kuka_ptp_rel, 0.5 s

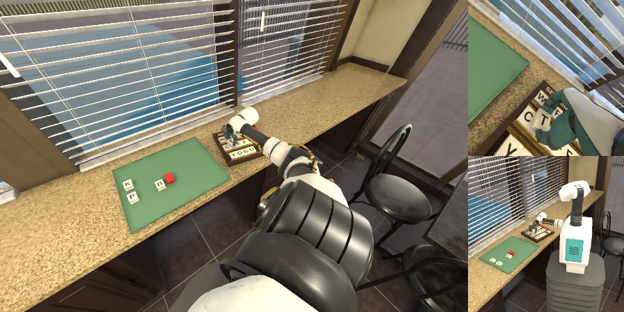R joints 9 55 71 49 -51 9, 441 -646 61, 0 0 -100, 92 -38 0, 36, tips 15 21 124, 23 72 125, 6 72 125, -10 42 56, -22 42 51. Torso joints 442. Base. Head -56 46. Camera 38 -73 676, 39 -57 -72, -83 -56 0

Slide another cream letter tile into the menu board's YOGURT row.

PTP_REL {A1 -0.06, A2 -0.19, A3 0.79, A4 -0.90, A5 -0.46, A6 0.81}
GRIP(21.1)
SET_base({forward -35.3, left -48.8, turn_left -9.47})
